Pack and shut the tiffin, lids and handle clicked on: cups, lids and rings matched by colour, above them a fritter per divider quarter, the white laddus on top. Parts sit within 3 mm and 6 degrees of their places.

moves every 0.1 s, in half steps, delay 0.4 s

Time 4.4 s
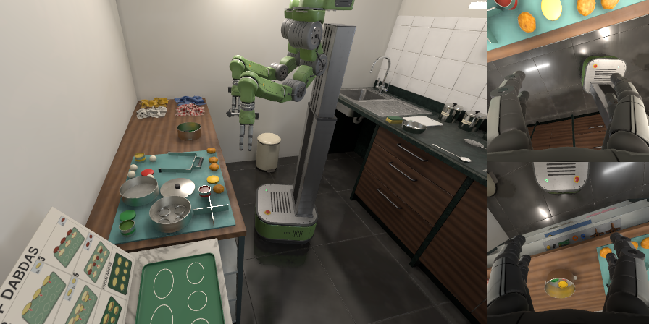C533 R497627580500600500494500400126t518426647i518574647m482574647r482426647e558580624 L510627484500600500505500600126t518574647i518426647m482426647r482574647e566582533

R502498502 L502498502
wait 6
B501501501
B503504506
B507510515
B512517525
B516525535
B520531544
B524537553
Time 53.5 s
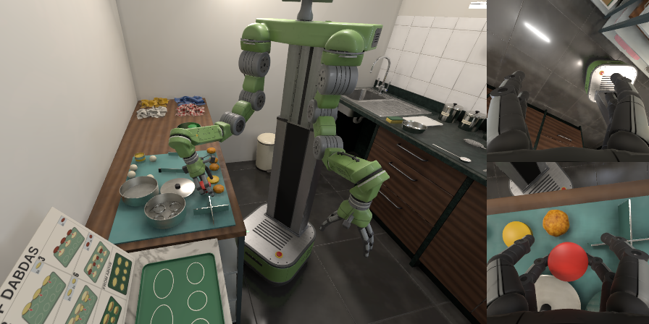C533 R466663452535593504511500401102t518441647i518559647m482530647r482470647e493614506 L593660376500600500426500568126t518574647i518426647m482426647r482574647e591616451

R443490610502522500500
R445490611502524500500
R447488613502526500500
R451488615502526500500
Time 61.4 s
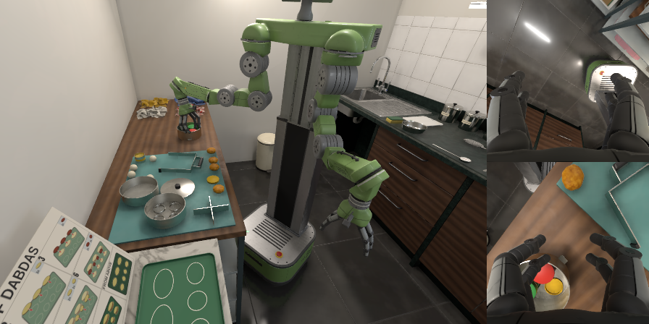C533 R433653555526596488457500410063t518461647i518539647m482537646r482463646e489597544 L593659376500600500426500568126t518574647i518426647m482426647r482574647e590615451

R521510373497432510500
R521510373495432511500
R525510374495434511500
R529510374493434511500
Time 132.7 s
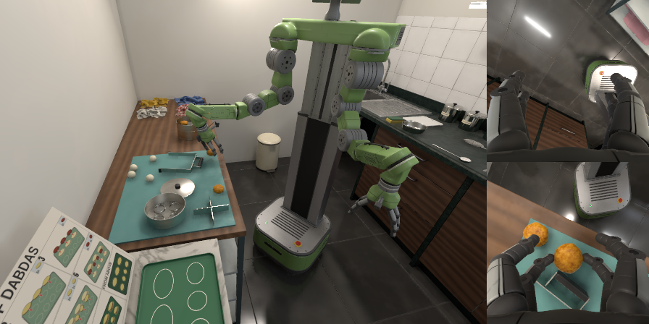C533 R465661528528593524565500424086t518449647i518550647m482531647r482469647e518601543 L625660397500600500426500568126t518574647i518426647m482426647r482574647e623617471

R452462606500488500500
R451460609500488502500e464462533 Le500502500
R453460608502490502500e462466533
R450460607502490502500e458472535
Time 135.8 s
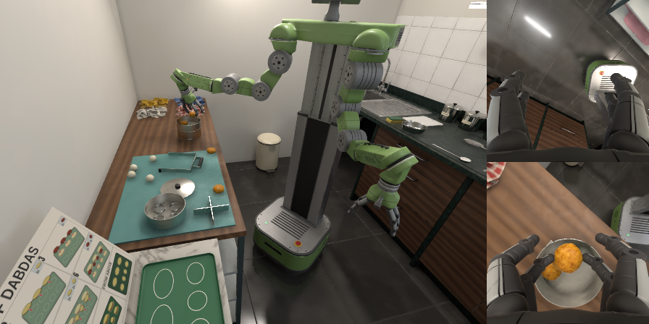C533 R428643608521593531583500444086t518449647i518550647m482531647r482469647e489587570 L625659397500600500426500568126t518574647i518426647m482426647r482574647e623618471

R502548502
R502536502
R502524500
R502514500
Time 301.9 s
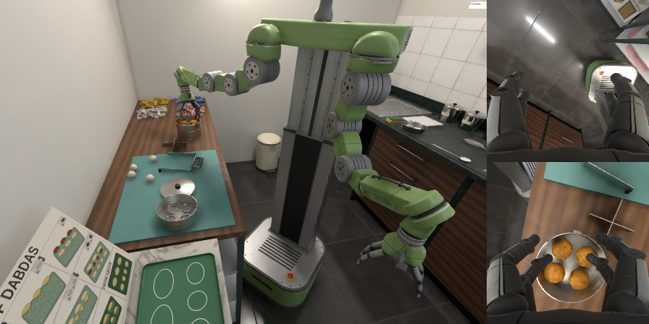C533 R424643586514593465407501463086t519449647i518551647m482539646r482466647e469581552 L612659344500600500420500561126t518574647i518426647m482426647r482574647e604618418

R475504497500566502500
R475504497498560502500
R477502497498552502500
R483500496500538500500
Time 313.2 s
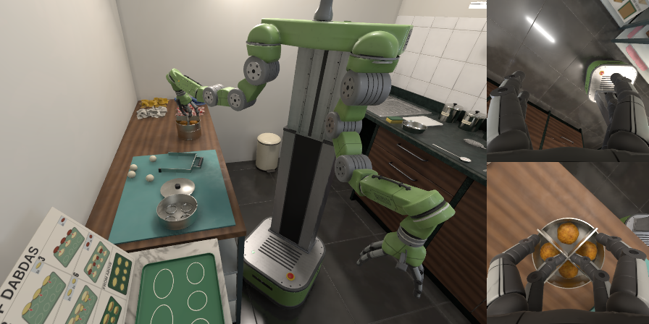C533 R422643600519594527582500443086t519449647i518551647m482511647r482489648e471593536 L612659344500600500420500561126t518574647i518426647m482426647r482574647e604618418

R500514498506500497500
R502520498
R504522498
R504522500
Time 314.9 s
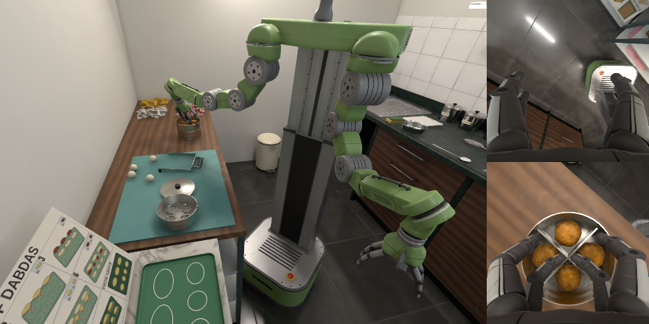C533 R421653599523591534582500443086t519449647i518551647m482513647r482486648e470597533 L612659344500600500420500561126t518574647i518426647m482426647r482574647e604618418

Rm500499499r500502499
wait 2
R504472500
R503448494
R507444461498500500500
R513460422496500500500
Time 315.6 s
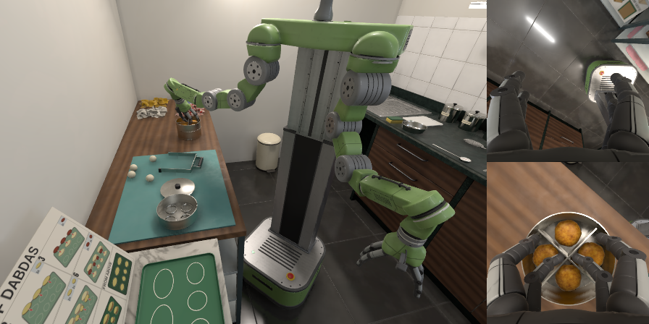C533 R421653599523591533582500443086t519449647i518551647m482515647r482486647e470597533 L612659344500600500420500561126t518574647i518426647m482426647r482574647e604618418

R517480391496500502500
R517496375494500503500e540520433 Le500502500
R518506369492500501500
R518508369492500503500
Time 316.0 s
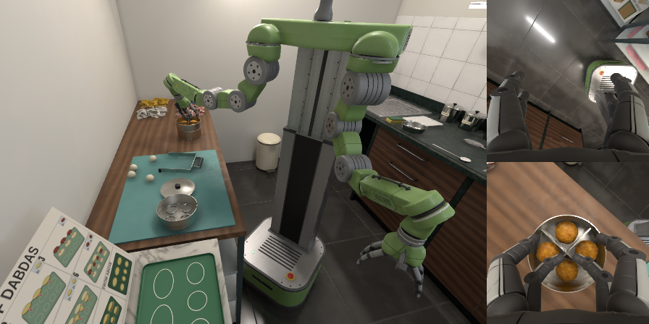C533 R422644594522592533582500443086t519449647i518551647m482515647r482486646e472597529 L612659345500600500420500561126t518574647i518426647m482426647r482574647e604618418

R518512369492500503500
R519510371490500503500
R518510369490500503500
R518508369490500503500
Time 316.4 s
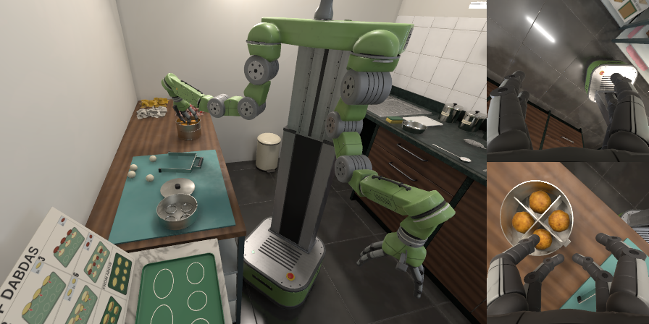C533 R425643564519594530583501444086t519449647i518551647m482515647r482486646e482602514 L612659344500600500420500561126t518574647i518426647m482426647r482574647e604618418

R518510369490500503500
R519510371488500503500
R518510369489500505500
R516508369489500505500
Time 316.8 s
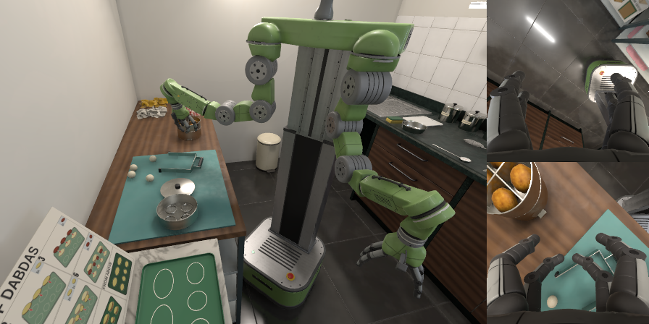C533 R428645540516595525583501444086t519449647i518551647m482515647r482486646e491604503 L612659344500600500420500561126t518574647i518426647m482426647r482574647e604618418

R518510369488500503500
R519510371490502503500
R518510369491500505500
R518508369489500505500
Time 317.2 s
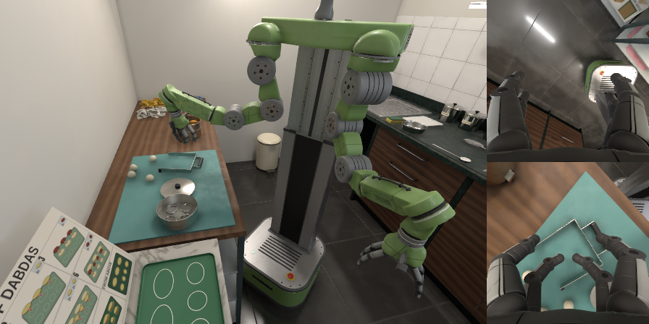C533 R432647509511598519583501445086t519449647i518551647m482515647r482486646e499606496 L612659344500600500420500561126t518574647i518426647m482426647r482574647e604618418

R519510371489500505500
R519510371491500505500
R518510369490500503500
R516508369490500503500
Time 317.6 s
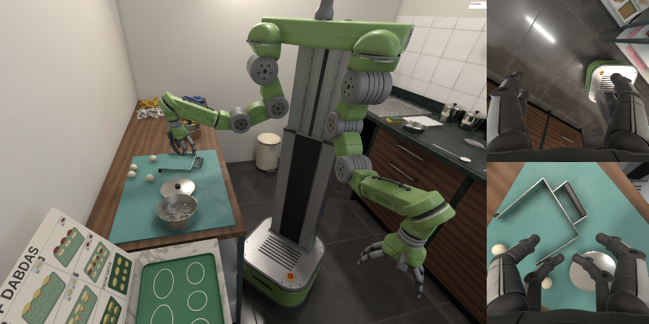C533 R435648485508599514583501445086t519449647i518551647m482515647r482486646e503607491 L612660344500600500420500561126t518574647i518426647m482426647r482574647e604618418

R516508369491500505500
R517508371491500505500
R517508375490500503500
R517506387492500503500
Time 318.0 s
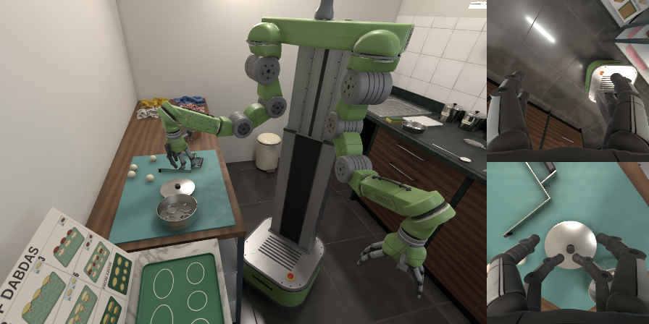C533 R438650457505600508583501445086t519449647i518551647m482515647r482486646e501611484 L612659344500600500420500561126t518574647i518426647m482426647r482574647e604618418

R513504406494500503500
R509504426494500503500
R508502449
R506500467
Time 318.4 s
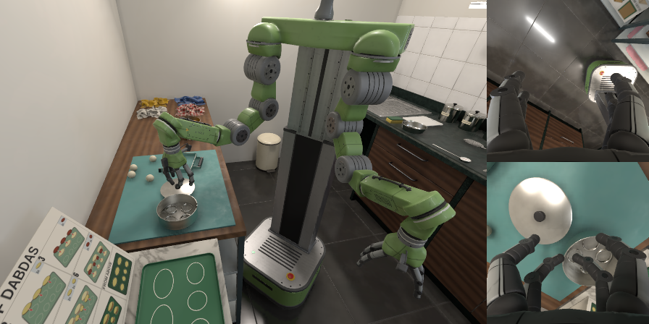C533 R441652430502600503584500445086t519449647i518551647m482515647r482486646e496615473 L612660344500600500420500561126t518574647i518426647m482426647r482574647e604618418

R504500481
R503500490
R502500496
R502498498498500500500
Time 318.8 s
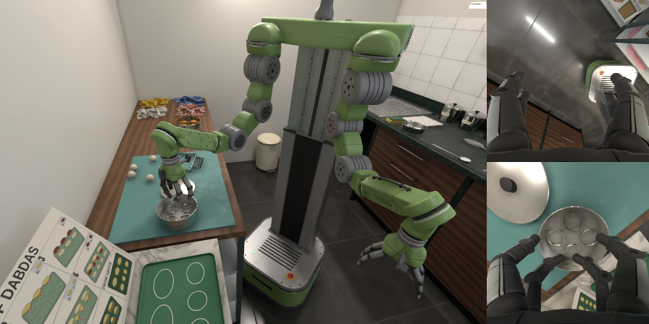C533 R443653415500600501583500445086t519449647i518551647m482515647r482486646e494616466 L612660344500600500420500561126t518574647i518426647m482426647r482574647e604618418

hold
hold
R500500502
hold
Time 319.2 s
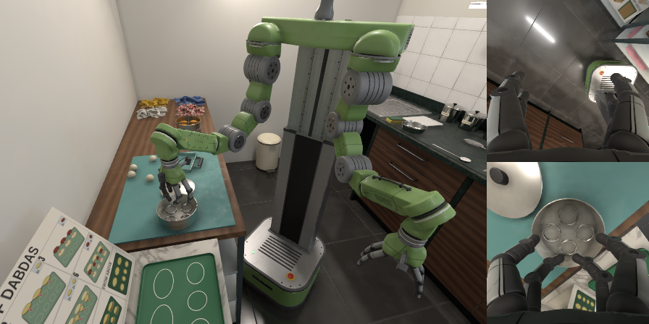C533 R443653413500600501584500445086t519449647i518551647m482515647r482486646e494616465 L612660344500600500420500561126t518574647i518426647m482426647r482574647e604618418

Rt500510500i500489500m500519501r500481501
Rt500505500i500495500m500527501r500473501
Rt500497500i500503500m500533500r500466500
Rt500487500i500512500m500529499r500471499
Rt500485500i500516500m500525499r500475499
Rt500484500i500516500m500519499r500481499
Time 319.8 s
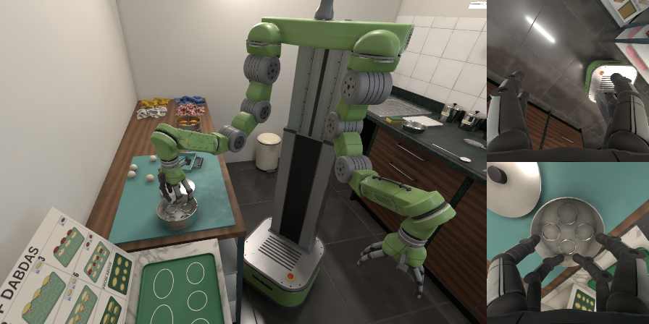C533 R443653413500600500584500445073t519456647i518545647m482528648r482472648e494616465 L612660344500600500420500561126t518574647i518426647m482426647r482574647e604618418

Rt500482499i500514500m500515500r500485500
Rt500482497i500517497m500517497r500483497
Rt500483493i500519493m500519493r500481493
Rt500484490i500520489m500520489r500480489
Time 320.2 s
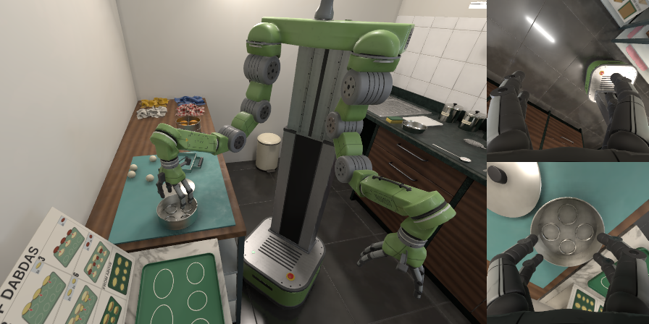C533 R443653413500600500584500445107t519439647i518561647m482561647r482439647e494616465 L612660344500600500420500561126t518574647i518426647m482426647r482574647e604618418

Rt500484488i500520487m500520487r500480487
Rt500483486i500520487m500520487r500480487
hold
Ri500507495m500507495r500493495
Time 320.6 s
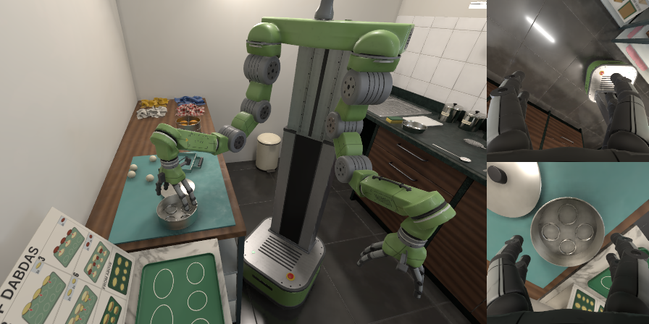C533 R443653413500600500584500445126t519419643i518580643m482580643r482420643e494616465 L612660344500600500420500561126t518574647i518426647m482426647r482574647e604618418

hold
R500502502t500503503i500497502m500497502r500503502
R502520502t500505505i500494504m500494504r500506504
R502538502t500505505i500494504r500506504
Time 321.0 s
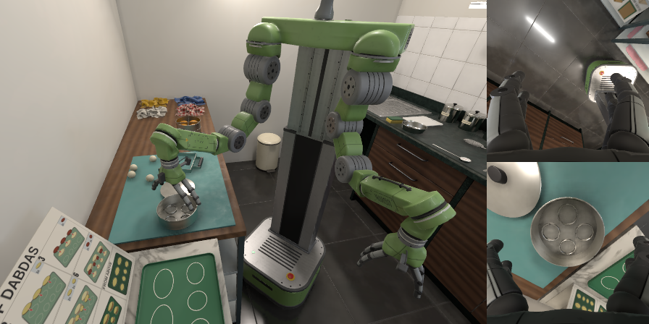C533 R443653413500600500584500445126t519400628i518602629m482602629r482398629e494616465 L612660344500600500420500561126t518574647i518426647m482426647r482574647e604618418

R502548502t500504503i500495503m500495503r500505503e507518505
R500550502t500506504i500494504m500494504r500506504e509514507
R500542502t500501501i500499501m500498501r500501501
R502530502
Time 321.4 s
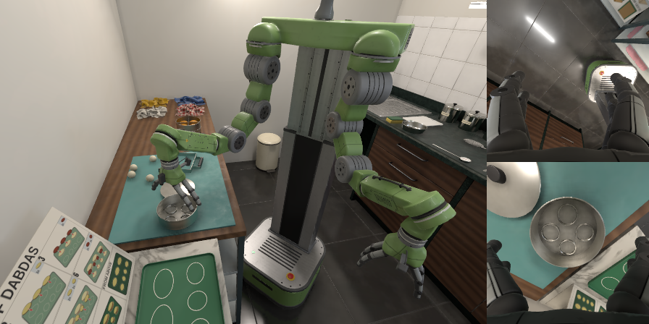C533 R444656413501600500584500445126t519403631i518598631m482598631r482402632e494618466 L612660344500600500420500561126t518574647i518426647m482426647r482574647e604618418

R500518502i500501499r500499499
R500512502
R500506502
hold
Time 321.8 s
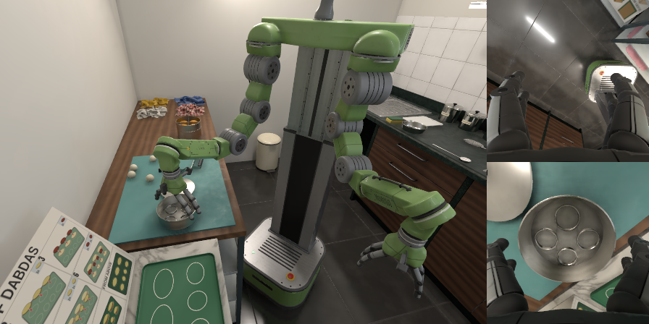C533 R444666413501600500584500445126t519407634i518594634m482593634r482407635e496621467 L612660344500600500420500561126t518574647i518426647m482426647r482574647e604618418

hold
hold
hold
hold
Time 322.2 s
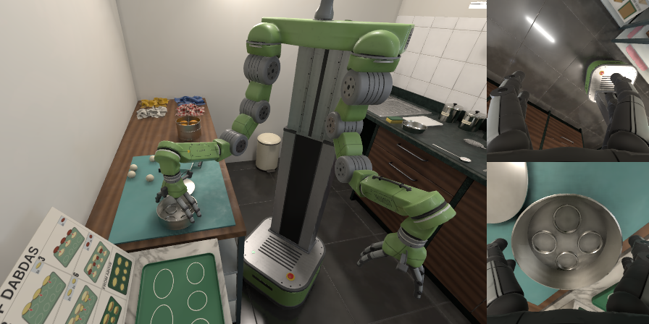C533 R444668413500600500584500445126t519406633i518594634m482594634r482406634e496621467 L612660344500600500420500561126t518574647i518426647m482426647r482574647e604618418

R498498504
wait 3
Rt500503504i500495505m500495505r500505505
Rt500517512i500490507m500490507r500510507
Rt500518511i500488507m500488507r500512507
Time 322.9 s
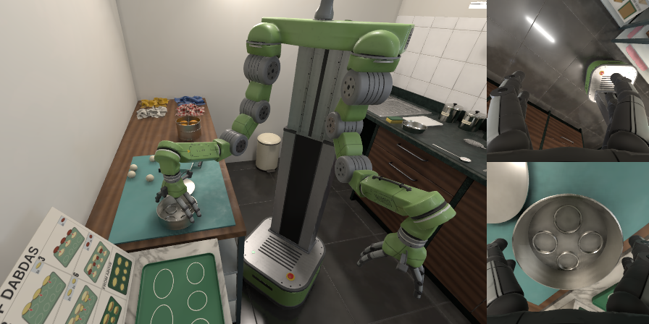C533 R443668413500600500584500445126t519406634i518594634m482594634r482406634e496621468 L612660344500600500420500561126t518574647i518426647m482426647r482574647e604618418

Rt500513507i500486507m500486507r500514507
Rt499506503i500488506m500488506r500512506
Ri500488506r500510505
Rm500490505r500510505
Rt500506503r500511505
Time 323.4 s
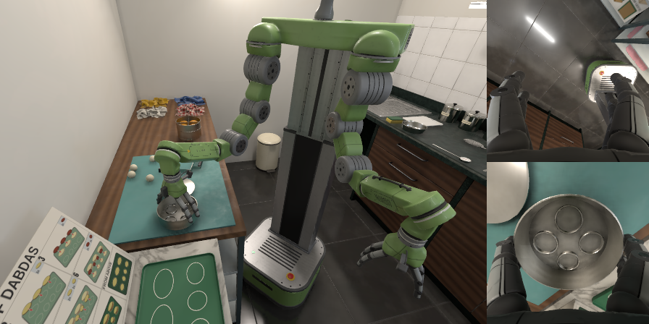C533 R443668413500600500584500445126t519419643i518585640m482585640r482417641e496621468 L612660344500600500420500561126t518574647i518426647m482426647r482574647e604618418

Rt500507503
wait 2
R501476506
R498450516
R493434545
R489436578
R487450608
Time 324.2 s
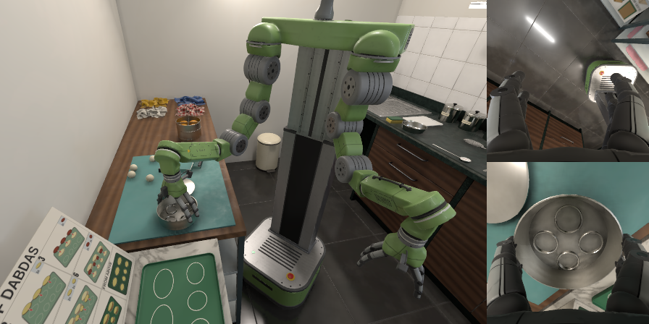C533 R444665414500600500584500445126t518419643i518584641m482584641r482418642e496621468 L612660344500600500420500561126t518574647i518426647m482426647r482574647e604618418

R483466625
R482476633
R482480633
R482482633
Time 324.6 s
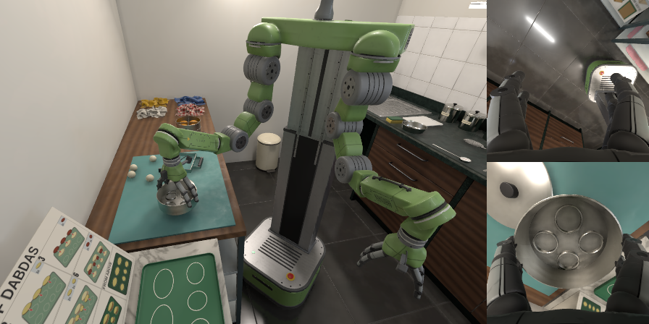C533 R442655428500600499584500445126t518419643i518584641m482584641r482418642e498618475 L612660344500600500420500561126t518574647i518426647m482426647r482574647e604618418

R482482633
R484482633
R484482635
R482482635
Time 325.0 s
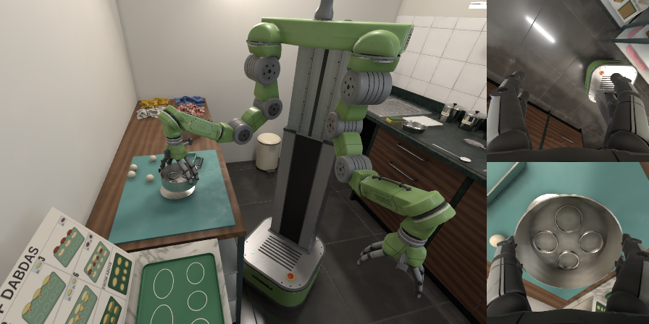C533 R437650459500600499584499445126t518419643i518584641m482584641r482418642e503615486 L612659344500600500420500561126t518574647i518426647m482426647r482574647e604618418

R482482633
R484480633502498502500
R484480635
R484480635
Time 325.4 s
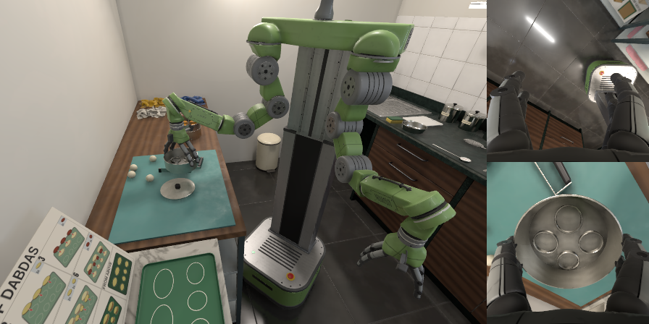C533 R434647486500600499584499445126t518419643i518584641m482584641r482418642e505611493 L612659344500600500420500561126t518574647i518426647m482426647r482574647e604618418

R482480635
R482480637
R484480635
R484480637
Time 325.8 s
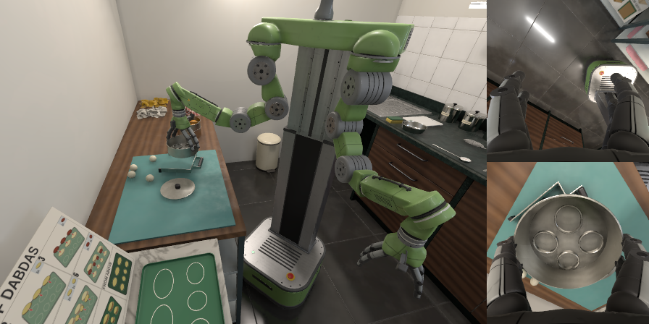C533 R430644510500600499584499446126t518419643i518584641m482584641r482418642e502607499 L612659344500600500420500561126t518574647i518426647m482426647r482574647e604618418

R484480635
R484480633
R484478635
R484478637
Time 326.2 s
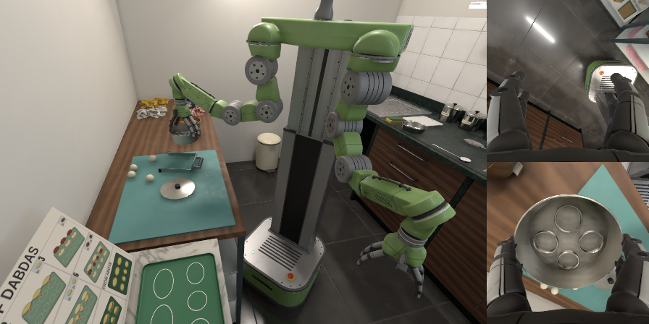C533 R427640538500600499584499446126t518419643i518584641m482584641r482418642e493602509 L612659344500600500420500561126t518574647i518426647m482426647r482574647e604618418

R484480633
R485482627
R488484616
R489496596
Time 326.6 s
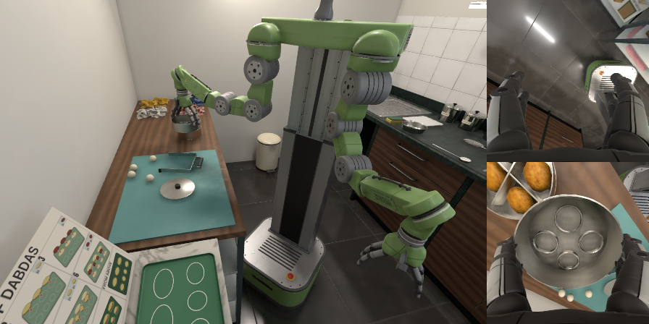C533 R423637565501600499584499446126t518419643i518584641m482584641r482418642e483595524 L612659344500600500420500561126t518574647i518426647m482426647r482574647e604618417

R493506573
R496514547
R499514526
R501512512
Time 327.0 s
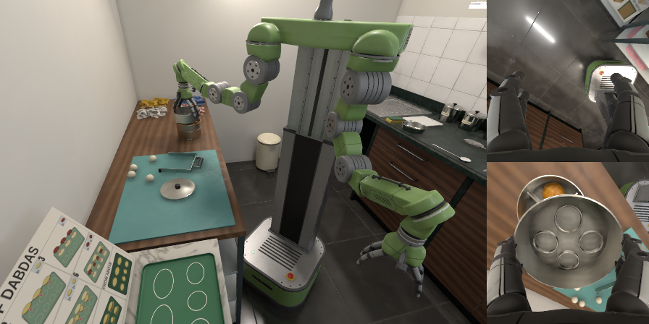C533 R419636591501600498584499446126t518419643i518584641m482584641r482418642e475587539 L612659345500600500420500561126t518574647i518426647m482426647r482574647e604618417

R501508506
R500506500
R502502500
hold
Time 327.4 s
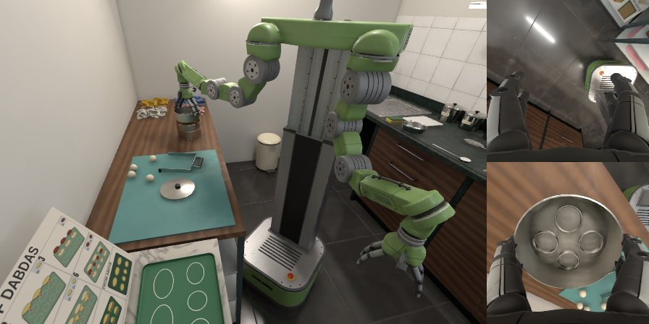C533 R419639596500600499584500446126t518419643i518584641m482584641r482418642e474586543 L612659344500600500420500561126t518574647i518426647m482426647r482574647e604618417

hold
hold
hold
hold
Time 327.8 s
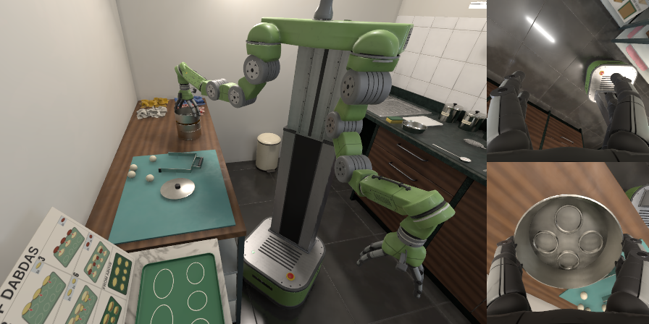C533 R419640596500600500584500446126t518419643i518584641m482584641r482418642e474587543 L612659344500600500420500561126t518574647i518426647m482426647r482574647e604618417

R504496498
hold
R504496498
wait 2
R502500500504500498500
R502504500505500495500
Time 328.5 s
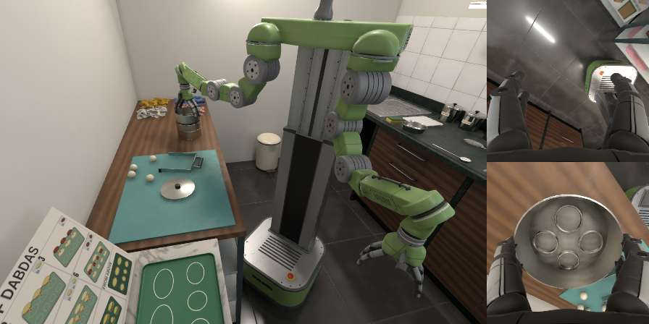C533 R419640596500600500584500446126t518419643i518584641m482584641r482418642e474588543 L612659344500600500420500561126t518574647i518426647m482426647r482574647e604618417

R502504500505500495500
R502502500
R502502498
R500502496
R500500498
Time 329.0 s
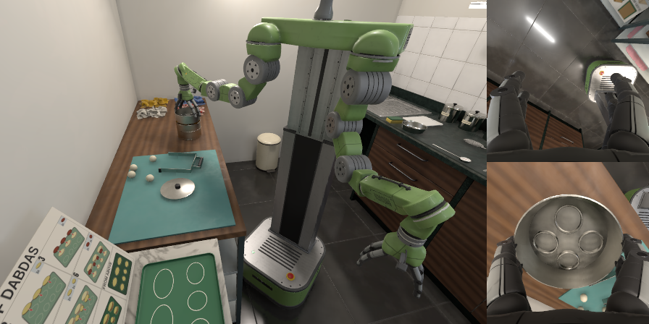C533 R419641596502600502584499446126t518419643i518584641m482584641r482418642e473588542 L612659344500600500420500561126t518574647i518426647m482426647r482574647e604618417

R502500500498500502500
R504502500496500502500
R504502500496500502500
R502500500496500502500
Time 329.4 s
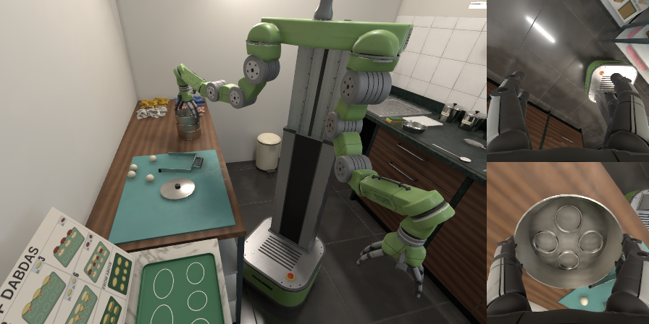C533 R419642596503600503584499446126t518419643i518584641m482584641r482418642e473589542 L612659344500600500420500561126t518574647i518426647m482426647r482574647e604618417

R502500502496500502500
R504500502
R504500500498500502500
R504500500498500502500
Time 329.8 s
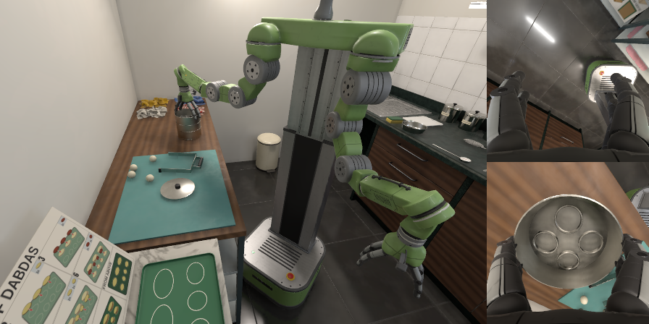C533 R419643596501600501584499446126t518419643i518584641m482584641r482418642e474589543 L612659344500600500420500561126t518574647i518426647m482426647r482574647e604618417

hold
hold
hold
R502498498t500503502i500495503m500495503r500505503
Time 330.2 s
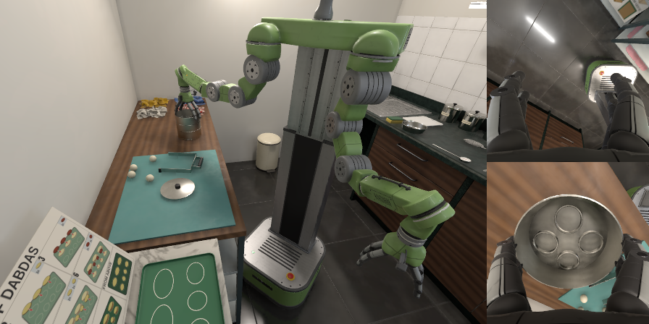C533 R419644596500600499584500446126t518419643i518584641m482584641r482418642e474589543 L612659344500600500420500561126t518574647i518426647m482426647r482574647e604618417

Rt500499500i500500501m500500501r500500501
Rt500499499i500501499m500501499r500499499
Rt500499499i500501499m500501499r500499499
R502498500t500499498i500501498m500501498r500499498
Rt500498498i500502498m500503498r500498498
Rt500492493i500507494m500508494r500492494
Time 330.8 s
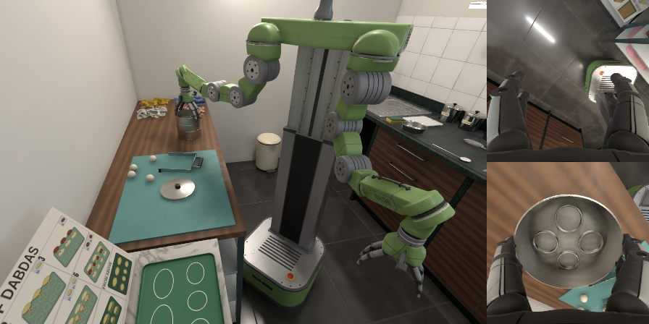C533 R419644596500600499584500446126t519417642i518586640m482585640r482416641e474589543 L612659344500600500420500561126t518574647i518426647m482426647r482574647e604618417

Rt500487489i500513491m500513491r500486491
Rt500485488i500514491m500514491r500484490
hold
hold
R502472500t500503503i500495503m500496502r500504502
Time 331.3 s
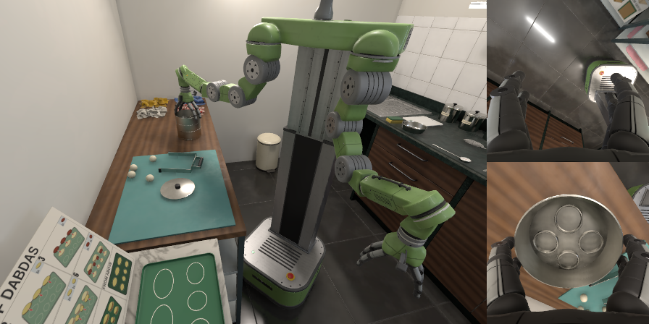C533 R419644596500600499584500446126t519409635i518592635m482593635r482409636e474589543 L612659344500600500420500561126t518574647i518426647m482426647r482574647e604618418

R499446494500498500500t500510508i500488507m500489506r500511506
R486434471502490500500t500511509i500487508m500488507r500512507
R473442441504480498500t500512509i500488509m500488508r500512508
R455470411507470495500t500512509i500488508m500488508r500512508
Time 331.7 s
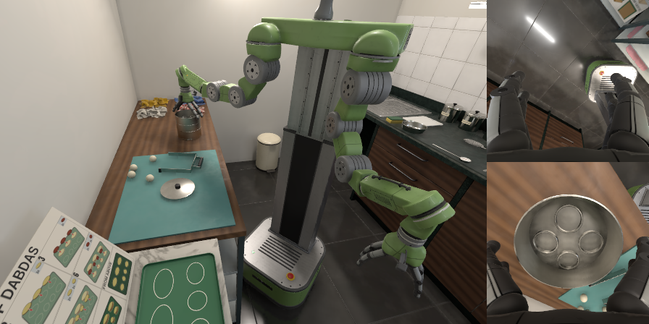C533 R419644596500600499584499446126t519399627i518602629m482602629r482398629e474588543 L612659344500600500420500561126t518574647i518426647m482426647r482574647e604618418

R444502390509464495500t500512507i500487508m500487508r500513508
R439524380509458495500t500511507i500486507m500488508r500512508
R439528382512454497500t500509504i500488504m500489505r500511505
R441528382512452499500t500507502i500489502m500489503r500511503
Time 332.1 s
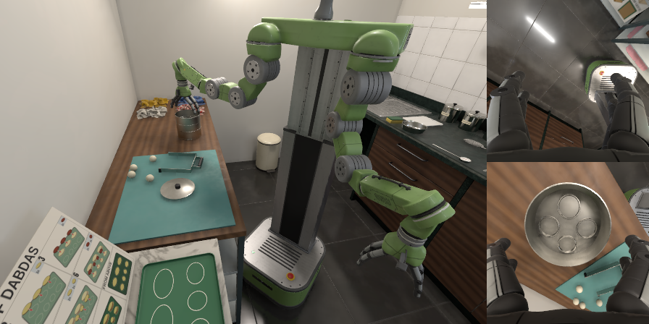C533 R415632588500600501589500454126t519413638i518588639m482588638r482412638e472585537 L612659345500600500420500561126t518574647i518426647m482426647r482574647e604618418

R442528384512450501500t500507501i500489501m500488501r500512501
R441528382512450501500i500488500m500488500r500512500
R443528382512450503500t500505500i500488500m500489500r500511500
R443528380513450505500t500507500i500488500m500489500r500511500
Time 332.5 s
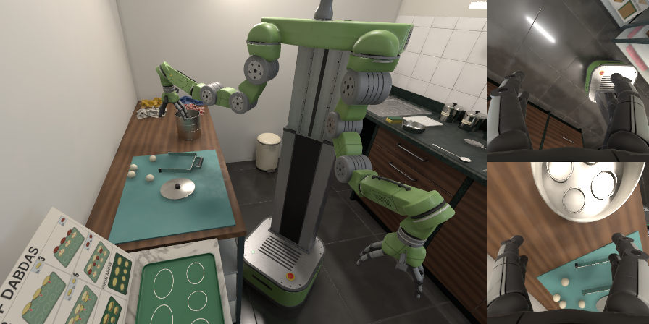C533 R402637563502599510599499484126t519426646i518571646m482574646r482426646e468590521 L612659344500600500420500561126t518574647i518426647m482426647r482574647e604618418

R443528380513450505500t500509500i500495500m500490500r500510500
R443528380511450505500t500509500i500495500m500495500r500505500
R445528382509454507500t500509500m500496500r500504500
R448528387507460507500t500503500i500498500m500498500
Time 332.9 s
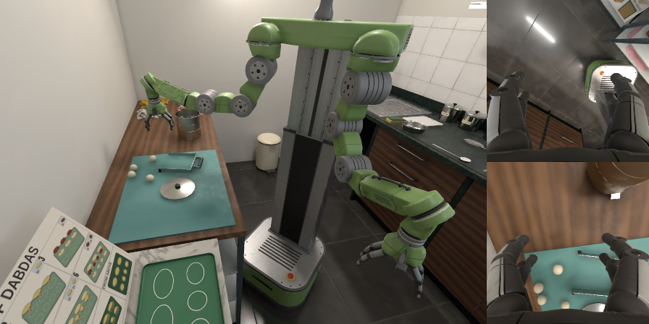C533 R387644535495598520597499526104t519435647i518555647m482557647r482443647e465595507 L612659344500600500420500561126t518574647i518426647m482426647r482574647e604618418

R453526397507466507500t500505501i500487500m500486500r500514500
R462524416505472507500t500500499i500499500m500499500r500501500
R472522435503480506500t500502499i500499500m500499500r500501500
R481518458500486504500t500502499i500506500m500506500r500494500
